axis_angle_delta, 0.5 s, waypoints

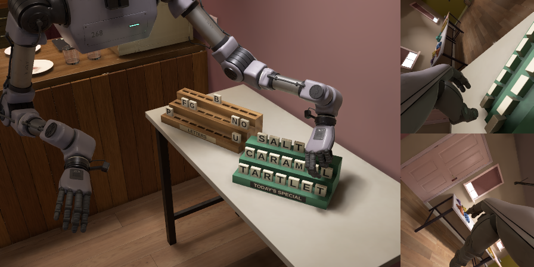R 421 -327 213, 38 -48 -79, 86 -13 49, 96, tips 15 -12 123, 26 105 124, 5 106 125, -16 106 122, -40 102 103. L 565 412 134, 30 12 -95, -24 97 5, 48, tips 15 -16 124, 23 -78 125, 5 -79 125, -11 -41 65, -27 -38 59. Base. Camera 1294 -520 965, -71 47 -52, 57 82 -4

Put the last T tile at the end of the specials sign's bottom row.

right position: 0.1 0.0 0.0; thumb: 0.0 0.0 0.0
left position: -0.8 -0.4 5.6; rotation: 0.18 0.27 -0.95 30.7; gripper: 5.1; thumb: 0.0 0.3 0.0; index: 0.0 -0.2 0.0; middle: 0.0 -0.2 0.0; ring: 0.0 0.0 0.0; little: 0.0 0.0 0.0
base: 0.0 0.0 0.0
